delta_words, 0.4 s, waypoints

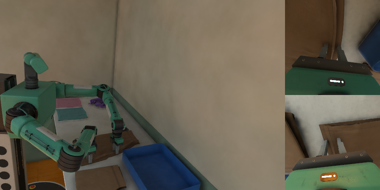R -261 870 1141, 0 100 0, -52 0 85, 32. L -102 870 1263, -2 100 0, 59 1 -81, 32. Base. Camera 889, 3 32 95, 99 -11 0

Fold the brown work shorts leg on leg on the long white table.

R right 1 down 1 close 6 L right 1 tipaway 0 close 7 B500500500
